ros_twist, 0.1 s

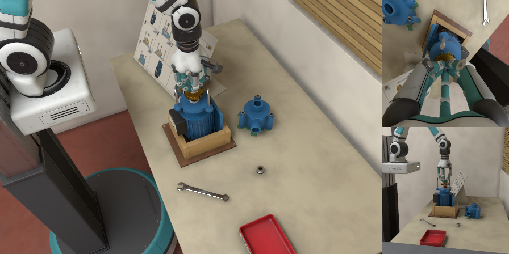R 449 -93 256, 0 0 -100, -89 45 0, 10, tips 0 -13 147, 12 -4 147, 7 10 147, -8 10 147, -13 -4 147. Base. Camera 230 -786 973, 17 60 -78, 93 -37 -8

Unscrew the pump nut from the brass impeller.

twist: {linear: {x: 0.000, y: 0.000, z: 0.000}, angular: {x: 0.00, y: 0.00, z: 0.00}}
gripper: {position: 0.000}
thumb: {thumb_x: 0.000, thumb_y: 0.000, thumb_z: 0.000}
index: {index_x: 0.000, index_y: 0.000, index_z: 0.000}
middle: {middle_x: 0.000, middle_y: 0.000, middle_z: 0.000}
ring: {ring_x: 0.000, ring_y: 0.000, ring_z: 0.000}
little: {little_x: 0.000, little_y: 0.000, little_z: 0.000}
cmd_vel: {linear: {x: 0.000, y: 0.000}, angular: {z: 0.00}}
